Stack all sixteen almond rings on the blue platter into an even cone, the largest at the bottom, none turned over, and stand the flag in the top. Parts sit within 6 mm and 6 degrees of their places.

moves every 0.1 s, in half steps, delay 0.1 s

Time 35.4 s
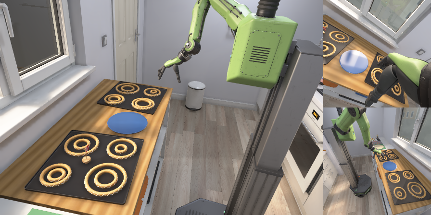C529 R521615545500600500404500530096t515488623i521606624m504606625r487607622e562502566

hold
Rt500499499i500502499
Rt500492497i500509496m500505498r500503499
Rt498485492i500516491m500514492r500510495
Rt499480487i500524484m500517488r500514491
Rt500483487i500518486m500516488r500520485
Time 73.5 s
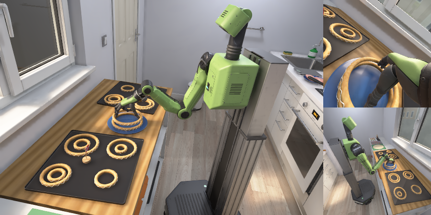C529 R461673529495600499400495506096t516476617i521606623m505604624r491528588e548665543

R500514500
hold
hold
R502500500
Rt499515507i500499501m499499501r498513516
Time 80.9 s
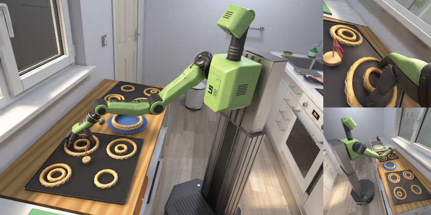C529 R411681473499600500404499471096t515489623i521606624m504606625r491531600e503638508

Rt502490496
Rt502489496r500500498
Rt503487494r500500498
Rt505487494
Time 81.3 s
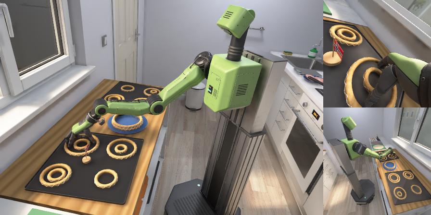C529 R411681473498600500404498471096t516484622i521606624m504605626r491528596e503638509

Rt506489495r500500498
Rt506488494r500500498
Rt504487493
Rt502488493r500500498
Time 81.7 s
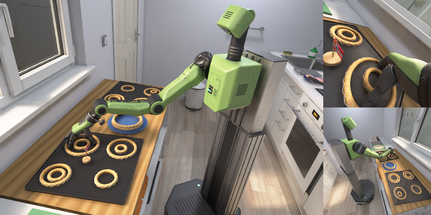C529 R411681473498600499404498471096t521482621i521604625m504602626r491529593e503638509

hold
hold
hold
R502502500
R502500500
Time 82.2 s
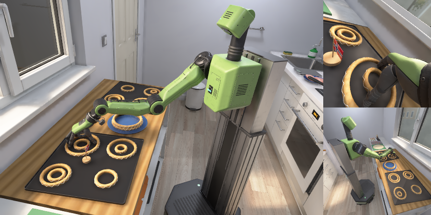C529 R411681473498600499404498471096t522482621i521603625m504601626r491528591e503639509

R502498500
R500496498
R500490498
R500482498
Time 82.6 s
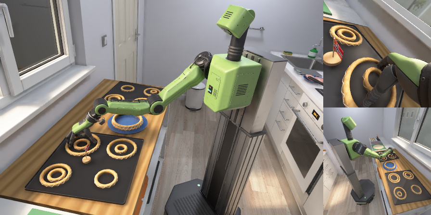C529 R412680473499600500404499471096t522481620i521603625m504600626r491528591e503639509

R498474500
R498470500
R500472500
R500482500
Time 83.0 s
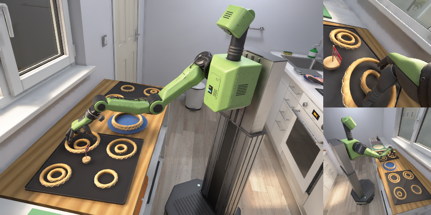C529 R411675473499600500404499471096t522481620i521602625m504600626r491528591e502638508

hold
hold
hold
R500482500
R502462500
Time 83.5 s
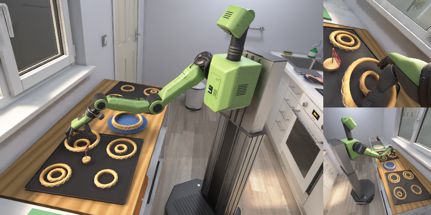C529 R411673473499600500404499471096t522481620i521602625m504600626r491528591e502637508

R506444501
R512436502500500502500
R520440505
R529454508500500502500
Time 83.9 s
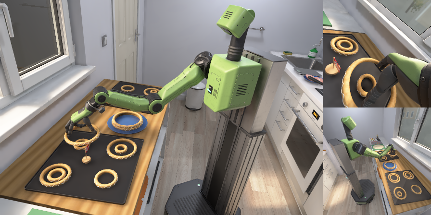C529 R413662473498600500404498471096t522481620i521602625m504600626r491528591e501636508

R533476511499498504500
R533496511
R533516509500498502500
R533532509499498504500
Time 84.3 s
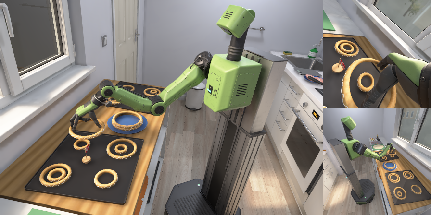C529 R419657475496600500405496470096t522481620i521602625m504600626r491528591e505641510

R525542506
R514542504
R504526501
hold
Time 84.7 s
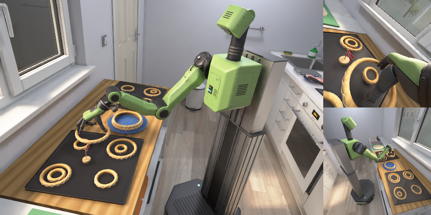C529 R424665477494600499405494470096t522481620i521602625m504599626r491528591e511648512

hold
hold
hold
B499500499
B491500492
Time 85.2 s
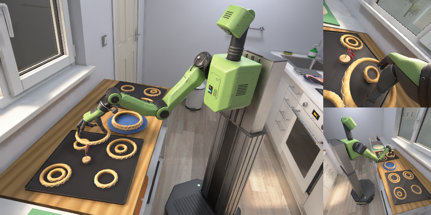C529 R424666477494600499405494470096t522481620i521602625m504599626r491528591e511648512

B477500479
R505496505 B462501464
B451502452
R507494505 B446503448
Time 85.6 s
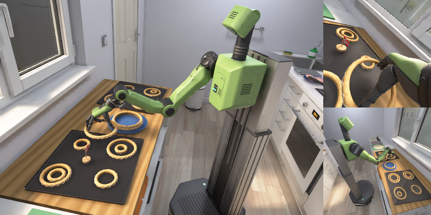C529 R434666495494600500403494477096t522481620i521602625m504599626r491528591e521648521

B447503450
B453502457
B465501469
B480501482
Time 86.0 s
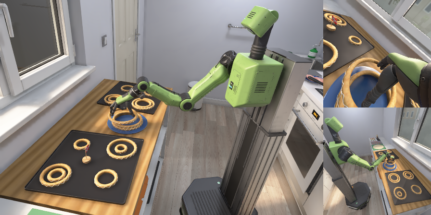C529 R458665526493600501401494492096t522481620i521602625m504599626r491528591e548648539

R495504495
hold
hold
hold
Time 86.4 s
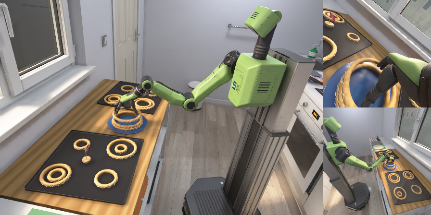C529 R460666529494600501400494493096t522481620i521602625m504599626r491528591e554648543

R504496503
hold
hold
R502516502
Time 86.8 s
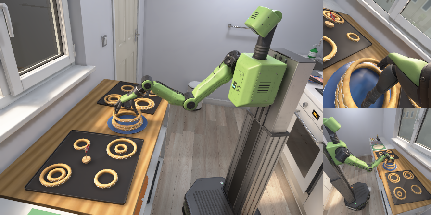C529 R461666529494600501400494493096t522481620i521602625m504599626r491528591e554648543

R507530507
R505534507
R502526502
R500514500500500500500
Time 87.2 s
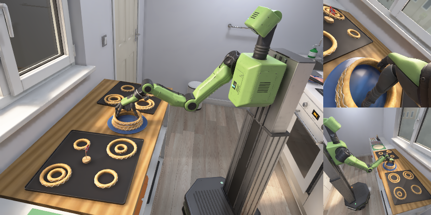C529 R461672530494600501400494494096t522481620i521602625m504599626r491528591e556650543

hold
R500500500
hold
Rt493510504i500498500m500500499r498513515
R500498500t493512504i500499500m500502499r497557532
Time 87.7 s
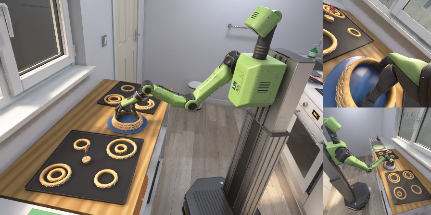C529 R461673530494600501400494494096t522481620i521602625m504599626r491529591e556651543

R500496500t494517505i500496501m500500499r495570528
Rt498519505i500493502m500496500r499557513
R500496500t500516504i500492502m500495500
R500494500t500511502
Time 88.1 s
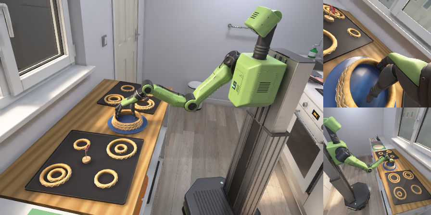C529 R461672530494600501400494494083t515500626i521597627m504598625r487597622e556651543

R500492500t500506501i500496500m500498500
R500486500t500502500
R500478500t500487497i500507498m500504500
R500466500
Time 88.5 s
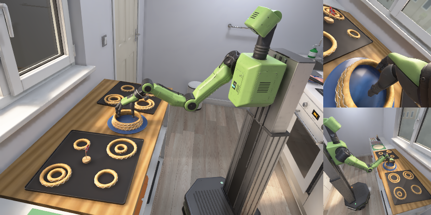C529 R461670530494600501400494494070t515508628i521591627m504595626r487600621e556650543

R500462500
R500474500
hold
hold
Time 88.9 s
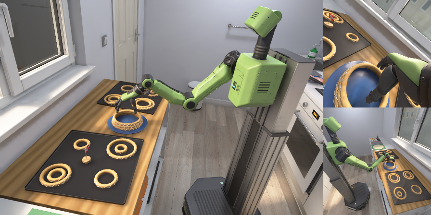C529 R461664530494600501400494494090t515494624i521599626m504599626r487600621e554648543

hold
Ri500502500m500494499r500499500
Rt500498499i498504499m500472493r500482499
Rt500495499i496505499m501450472r501452484
Rt500494499i495504498m502453457r502444459
Ri496503499m502473461r503461447
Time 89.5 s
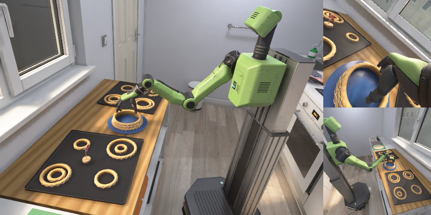C529 R461664530494600501400494494080t515492624i519603625m504571618r487579620e554648543

Rm501492477
Rm500497491
Rm500499494
R502500502500502500500t500504501i500496501
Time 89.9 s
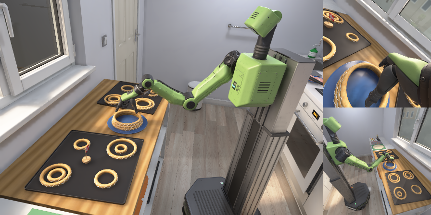C529 R461664530494600501400494494072t515488623i515606624m506544578r490540567e554648543

R506502517500506500500t500512502i500489502
R513506536500512500500t500512501i500489501
R521508555498518498500t500513500i500486500
R525510570498524498500t500510500i500488500
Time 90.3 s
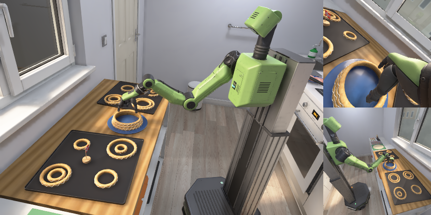C529 R463664534494600501400494499057t515497625i515596626m506543574r490540567e555650546

R527512580500528498500t500512500i500487500
R531514587500532498500t500507500i500494500r500500499
R531514587498534498500t500519498i501482498m500500498r500500497
R529514587499534496500t500503500i500498500m501500500r500500499
